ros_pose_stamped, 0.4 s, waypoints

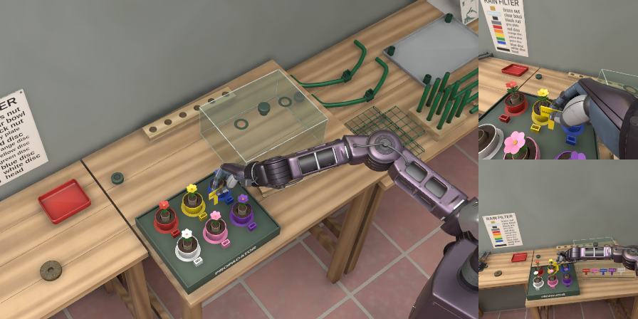R 694 47 139, 26 51 -82, 93 -38 6, 0, tips 13 33 104, 20 43 106, 5 44 105, -8 36 47, -18 35 43. Base. Camera 143 793 1511, 33 -50 -80, -81 -58 3
pose: {position: {x: 0.6937, y: 0.0469, z: 0.1390}, orientation: {x: -0.787, y: -0.540, z: -0.262, w: 0.144}}
gripper: {position: 0.0000}
thumb: {thumb_x: 0.0126, thumb_y: 0.0331, thumb_z: 0.1043}
index: {index_x: 0.0202, index_y: 0.0432, index_z: 0.1055}
middle: {middle_x: 0.0048, middle_y: 0.0439, middle_z: 0.1054}
ring: {ring_x: -0.0081, ring_y: 0.0357, ring_z: 0.0468}
little: {little_x: -0.0183, little_y: 0.0347, little_z: 0.0426}
base: {forward: 0.0000, left: 0.0000, turn_left: 0.000}

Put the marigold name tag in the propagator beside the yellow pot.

pose: {position: {x: 0.7118, y: 0.0837, z: 0.1240}, orientation: {x: -0.786, y: -0.539, z: -0.266, w: 0.144}}
thumb: {thumb_x: 0.0138, thumb_y: 0.0422, thumb_z: 0.1013}
index: {index_x: 0.0188, index_y: 0.0390, index_z: 0.1041}
middle: {middle_x: 0.0046, middle_y: 0.0394, middle_z: 0.1033}
ring: {ring_x: -0.0082, ring_y: 0.0360, ring_z: 0.0464}
little: {little_x: -0.0177, little_y: 0.0338, little_z: 0.0433}
base: {forward: 0.0004, left: -0.0002, turn_left: 0.000}
